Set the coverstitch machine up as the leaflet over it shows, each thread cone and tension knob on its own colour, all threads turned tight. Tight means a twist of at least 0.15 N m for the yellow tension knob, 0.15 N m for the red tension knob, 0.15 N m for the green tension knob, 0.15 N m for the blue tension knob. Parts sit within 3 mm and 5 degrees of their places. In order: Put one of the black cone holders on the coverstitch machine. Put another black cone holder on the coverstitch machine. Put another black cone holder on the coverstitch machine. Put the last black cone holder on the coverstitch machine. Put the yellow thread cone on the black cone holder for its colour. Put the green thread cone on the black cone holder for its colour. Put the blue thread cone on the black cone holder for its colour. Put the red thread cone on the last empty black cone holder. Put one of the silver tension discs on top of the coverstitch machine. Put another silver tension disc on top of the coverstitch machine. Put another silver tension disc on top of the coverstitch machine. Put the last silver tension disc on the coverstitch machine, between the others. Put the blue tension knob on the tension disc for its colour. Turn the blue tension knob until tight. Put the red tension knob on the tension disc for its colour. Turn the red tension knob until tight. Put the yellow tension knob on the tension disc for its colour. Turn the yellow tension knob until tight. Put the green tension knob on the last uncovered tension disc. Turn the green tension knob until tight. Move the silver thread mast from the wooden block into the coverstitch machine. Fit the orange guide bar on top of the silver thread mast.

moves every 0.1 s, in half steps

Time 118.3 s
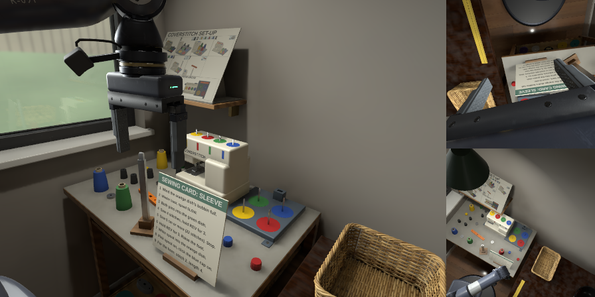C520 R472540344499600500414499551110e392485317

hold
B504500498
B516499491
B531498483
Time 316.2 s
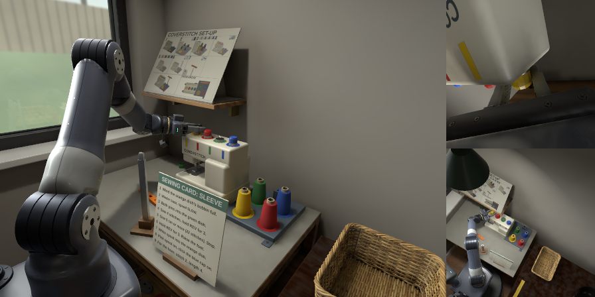C520 R484567493592515537463500593035e428503406

hold
hold
R501498498500500500482
hold
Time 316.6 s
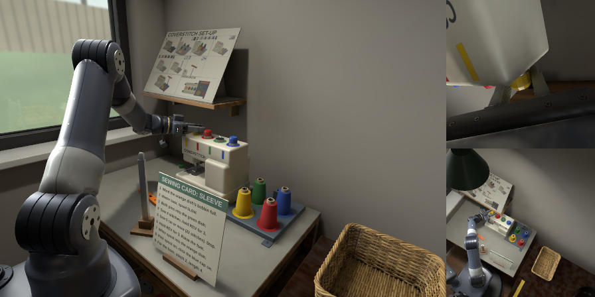C520 R484568494592515537463500593034e428504406

hold
R501498496
R502498494500508500500
R502498491502520501500
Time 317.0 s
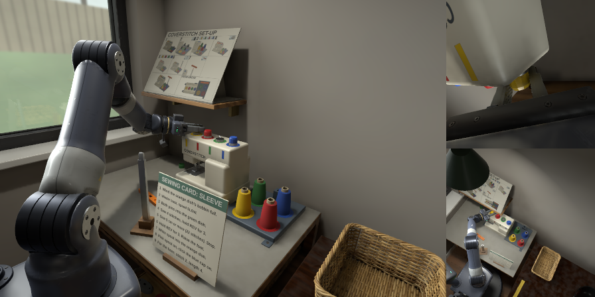C520 R484568493593515533467500594029e428504407

R502498491502522501500
hold
R499498494500504500500
hold
hold
R500498497500500500500
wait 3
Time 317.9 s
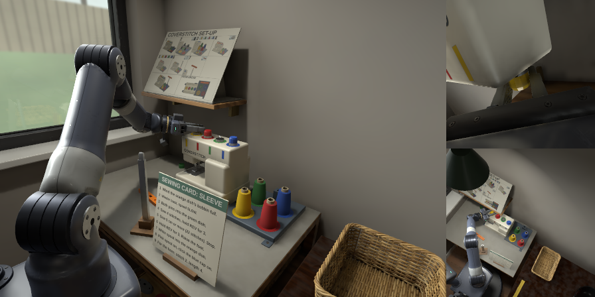C520 R484568493595516526473500596029e427506410

R500498497500500500517
hold
hold
hold
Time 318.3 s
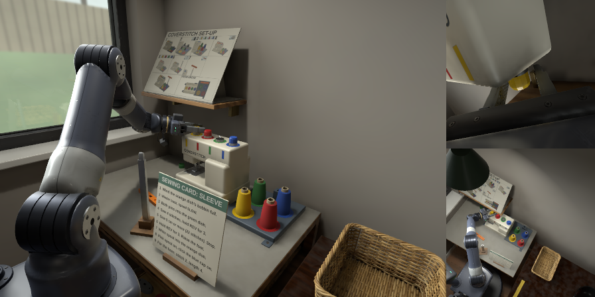C520 R484568493595516526473500596046e427506410

hold
hold
R492496494
R468490486500502500500
R447486484
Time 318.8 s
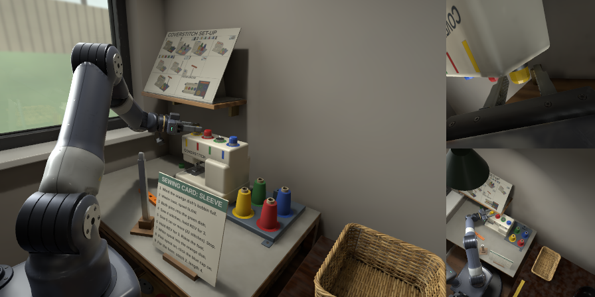C520 R481567492595516526474500597046e425505409

R439484491499498502500
R440486502498494503500
R447490520495492506500
R454500537491488508500
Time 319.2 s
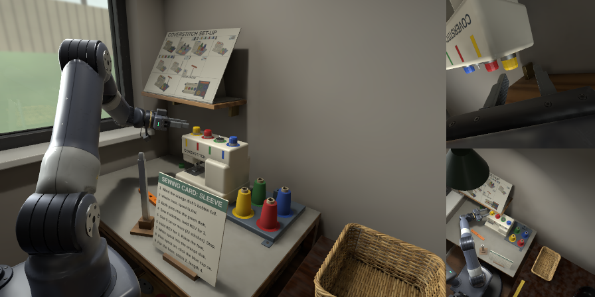C520 R468564493594519529470502595046e420504407

R457514553489482511500
R462530562488478516500
R469552570490476520500
R475570572489476521500
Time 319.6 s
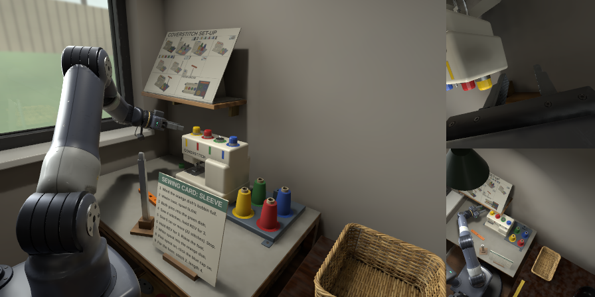C520 R459573509584534542454505589046e418507411

R481580571487474523500
R483584568487474523500
R486588565489474521500
R488588561490474520500
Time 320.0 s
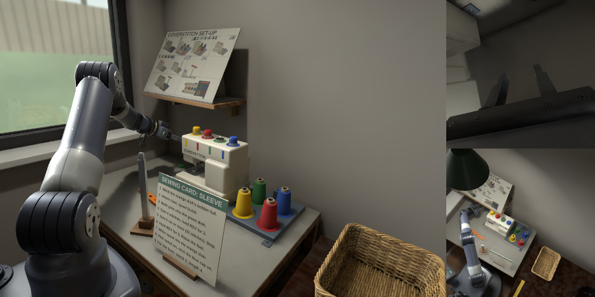C520 R455590522571549551439505579046e420516419

R489590560491474518500
R493592558493476515500
R497594550495480514500
R502588540495484509500
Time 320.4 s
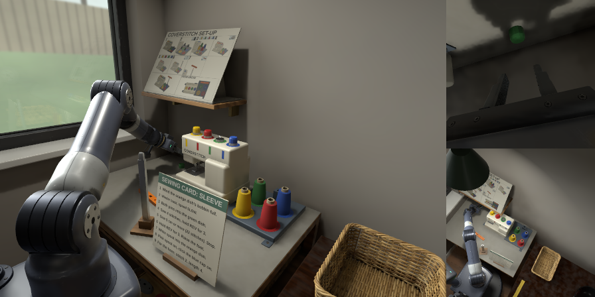C520 R453612536553561559425501567046e423528429

R506570525499490504500
R506550512500496503500
R505522504
hold
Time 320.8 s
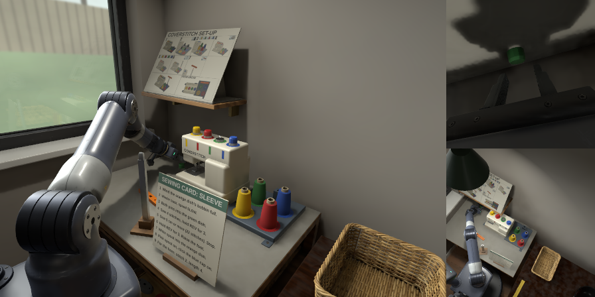C520 R454621539551562560424500564046e425536433

hold
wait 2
R503524502
R506548505
R505542504
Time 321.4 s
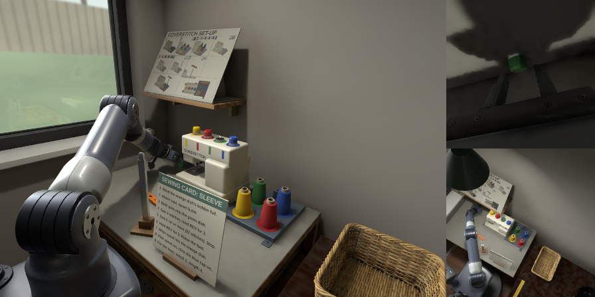C520 R455627540551562560424500564046e425540435

R503516500
R501502498
R501500498
hold
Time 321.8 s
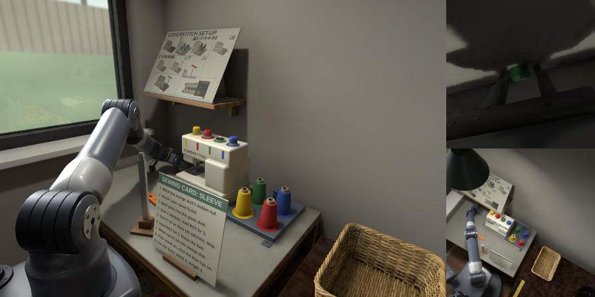C520 R455630540551562560424500564046e426542436

hold
R500498497500500500477
hold
hold
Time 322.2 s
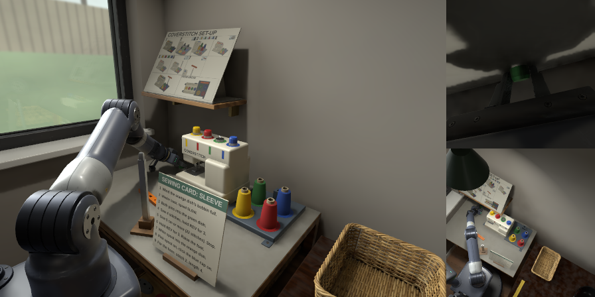C520 R455630540551562560424500565030e426542436

hold
hold
hold
R500492497
R497470490
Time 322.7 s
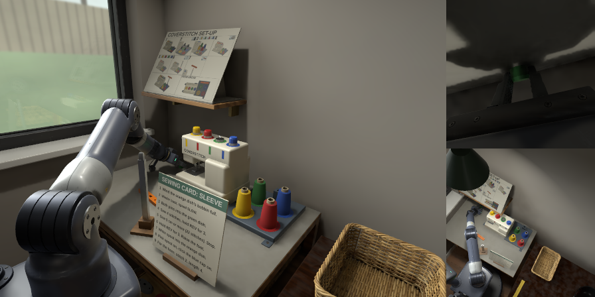C520 R455629540551562560424500564029e426542436

R495442481
R496418466
R500406454497500500500
R505402448
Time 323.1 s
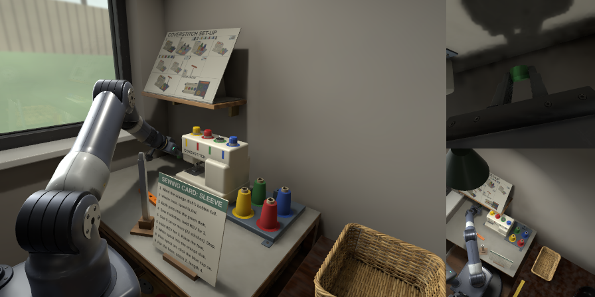C520 R454611532550562560423500564029e425528429

R508404443
R511406440500498500500
R511408440
R515408438
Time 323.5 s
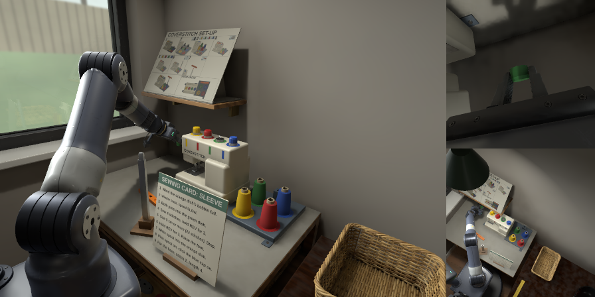C520 R456591520550562561422500563029e426510414

R516410437500500497500
R519412436
R520412435501498498500
R527414432
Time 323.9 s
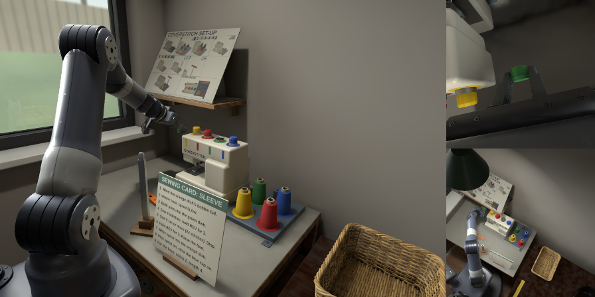C520 R460574508550561561422501562029e428497397

R532420432503500500500
R544432430
R553444427
R566464427
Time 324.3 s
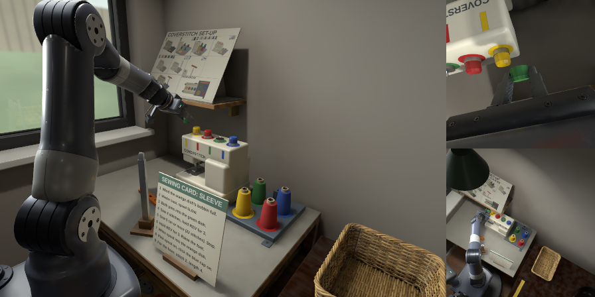C520 R471558491550560562422500562029e429489379

R578478429502502501500
R584492433
R588504439500504500500
R586514447
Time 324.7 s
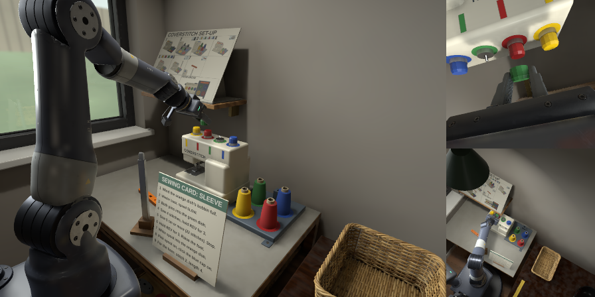C520 R489557477550560562423499564029e432487368

R578522461
R564528476497502500500
R548530487
R525520494497502500500
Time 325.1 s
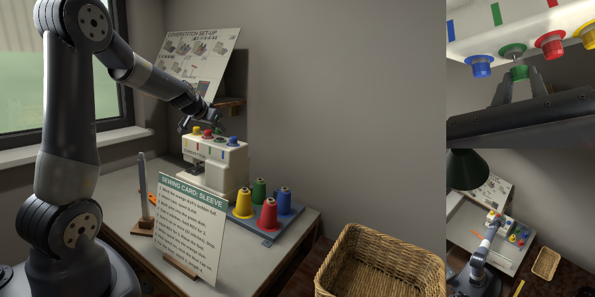C520 R502563473551561561423500564029e436487370

R508506496
hold
hold
R500502500
R500508500503500500500
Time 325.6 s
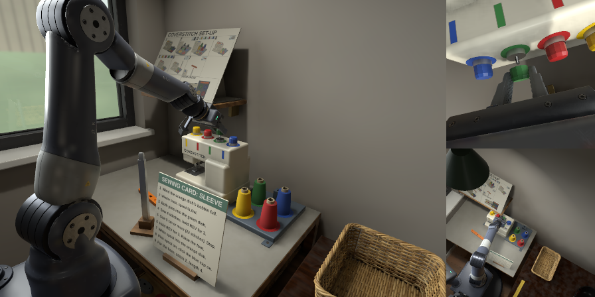C520 R502564473551561560424500565029e436488371

R500512500
R500512497
R500512497
R501510498
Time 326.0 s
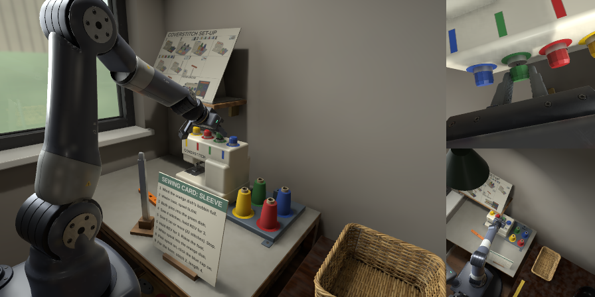C520 R502567473551561561424500565029e437488372

R501508498
R500504497500502500500
R500502497499516502500
R502502497499530502500
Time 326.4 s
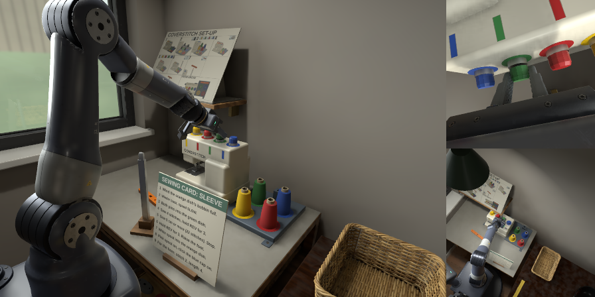C520 R502567473556561556429500571029e437488373

R502500497500536500500
R502500497500536500500
R502500497500536500500
R502500497500534500500
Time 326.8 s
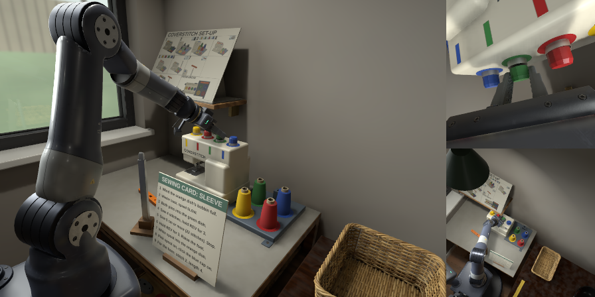C520 R503568472569561539451500587029e436490379

R502500497502522501500
hold
hold
R501500498500500500510
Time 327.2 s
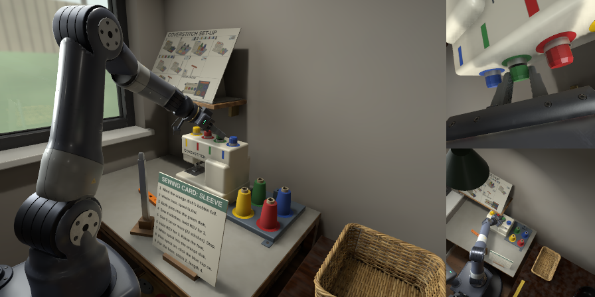C520 R503568472571561534457500590029e436491381

R501500498500500500506
hold
hold
R501498498501500498500
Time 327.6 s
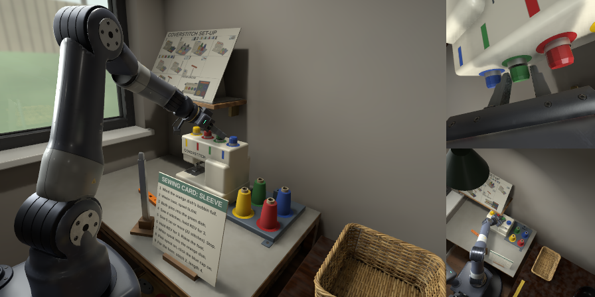C520 R503568472571561534457500590035e436491381

R501496498509496489500
R500496497515490477500
R497496498516486472500
R497498498516486472500
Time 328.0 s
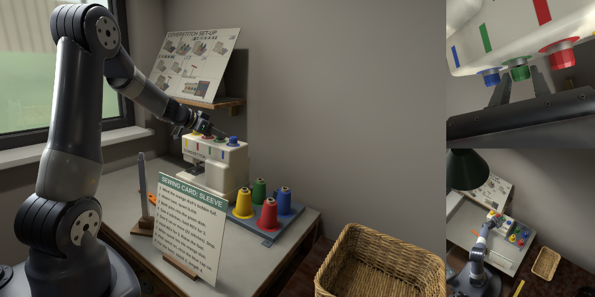C520 R503567472577545545450499586035e436490380

R498498499518486471500
R498498499518486471500
R497498500518486471500
R497498500518486473500
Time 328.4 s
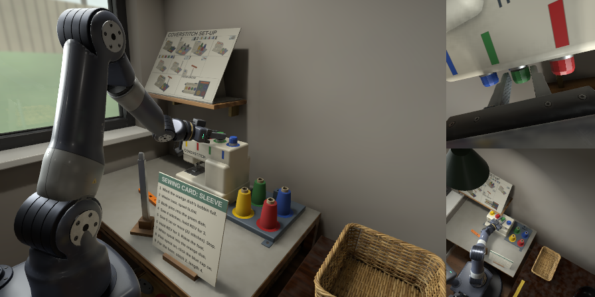C520 R502567472579521558441500581035e437491383

R497498500512490484500
hold
hold
hold
R505500494
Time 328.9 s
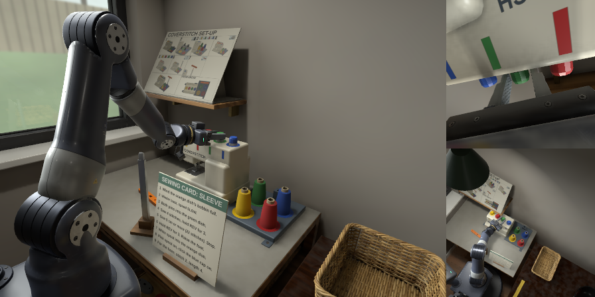C520 R502567472578516561439500579035e438492385

R510500493
R524498505
R537498521
R545498527
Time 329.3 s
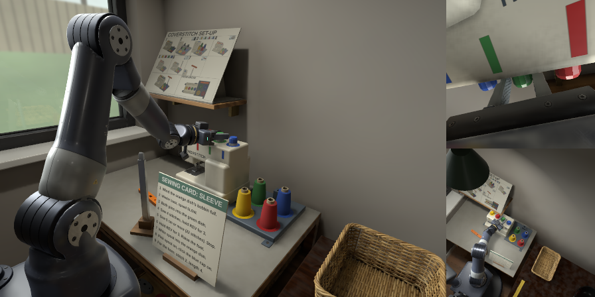C520 R505567473578516561438500579036e440493387

R542498527
R523496523
R501496516
R475498496
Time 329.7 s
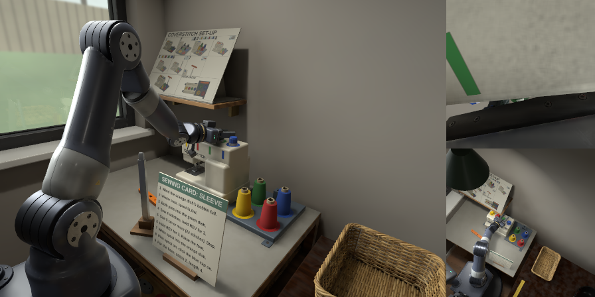C520 R511567479578516561439500579035e442495390

R463500476
R456500469
R459498468
R479498471
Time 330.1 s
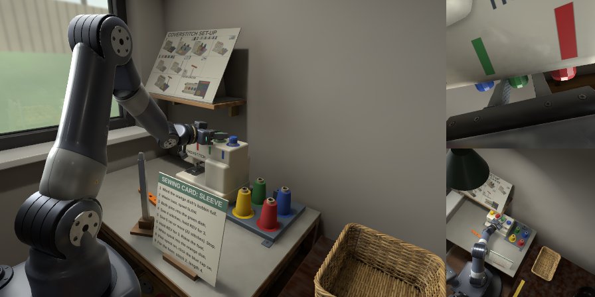C520 R503567473578516560439500579036e439493386

R502498481
R526500500
R538500519
R545500527
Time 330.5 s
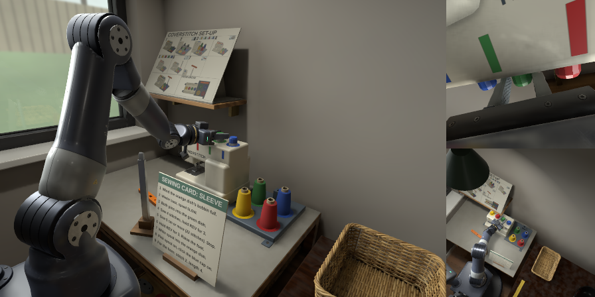C520 R506567474578516561438500579036e440493387

R542498527
R523498523
R499498514
R475498496
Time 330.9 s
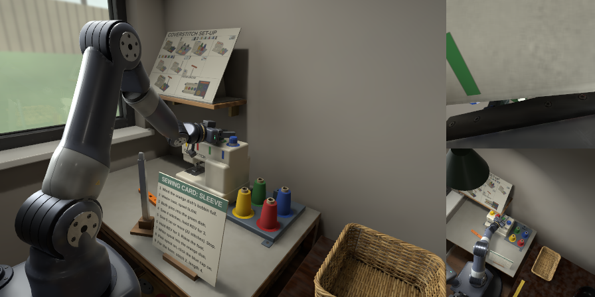C520 R511567479578516561439500579035e442495390

R463500476
R456500469
R459500468
R479498471
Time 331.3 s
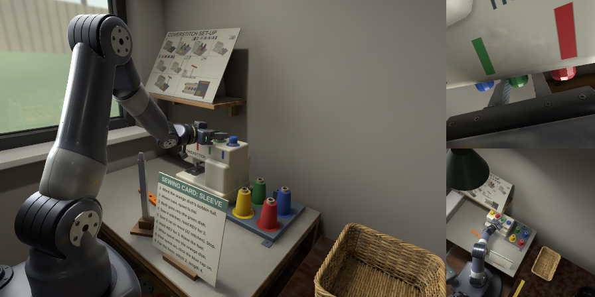C520 R503567473578516560439500579035e439493386

R502498481
R526500500
R538500519
R546500528
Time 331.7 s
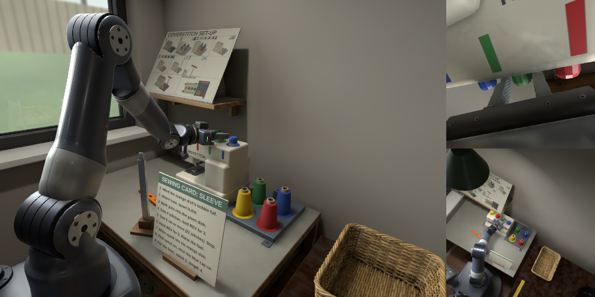C520 R506567474578516561438500579036e440493387

R542500527
R523498523
R499498514
R477498497
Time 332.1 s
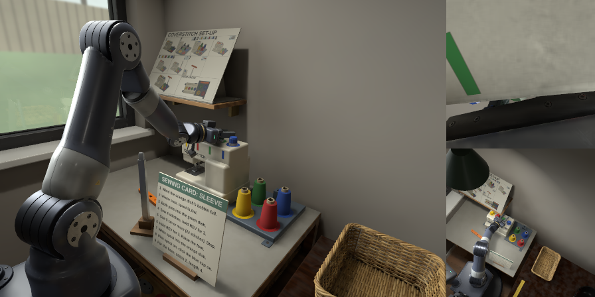C520 R511567479578516561439500579035e442495390

R463500476
R454498467
R459500468
R481498473
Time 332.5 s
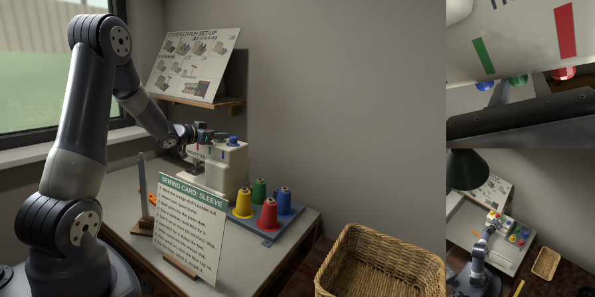C520 R503567473578516560439500579035e439493386

R502498481
R526498500
R538500519
R546500528
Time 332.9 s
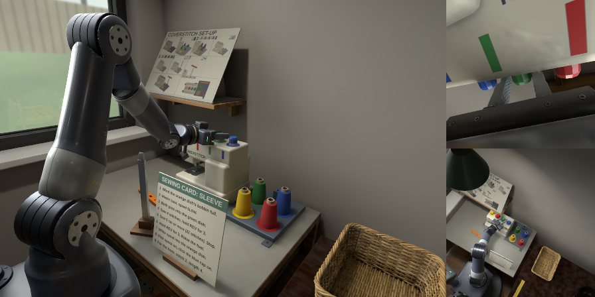C520 R506567474578516561438500579036e440493387

R544500529
R523500523
R499498514
R475498496
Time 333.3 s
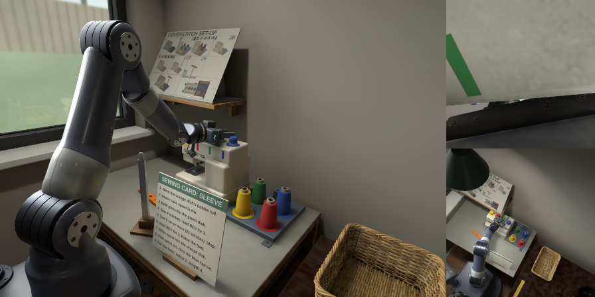C520 R511567479578516561439500579035e442495390

R463498476
R454498467
R457498467
R478498470
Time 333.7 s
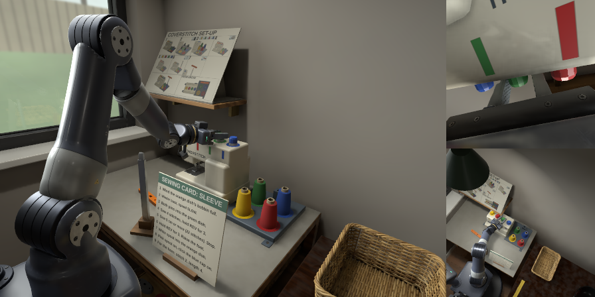C520 R503567474578516561439500579036e439493386

R500500477
R526500500
R537500521
R528500519
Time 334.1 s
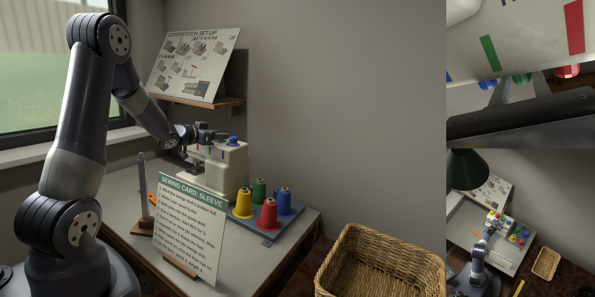C520 R506567474577516561438500578036e440493386

R509498512
hold
hold
hold
R498500499500500500482
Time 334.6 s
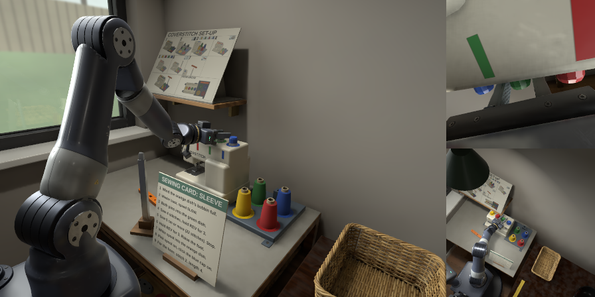C520 R507567475578516561439500579035e440494388

hold
hold
hold
R502498497500506500500
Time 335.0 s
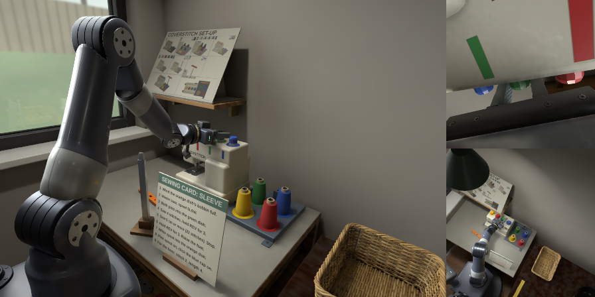C520 R507567475578516561439500579029e440494388

R505498494500520500500
R505498494500522500500
R502498494500514500500
hold
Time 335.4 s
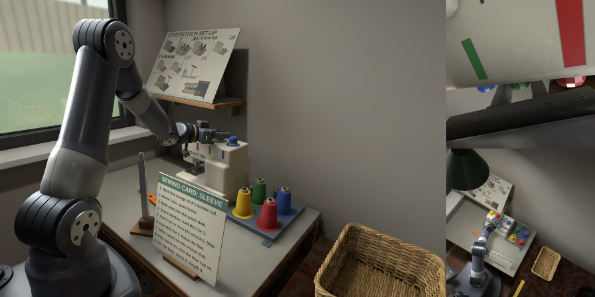C520 R507567475584516552447500585029e439495390

hold
R501498496501502498510
hold
R501498496500502500500
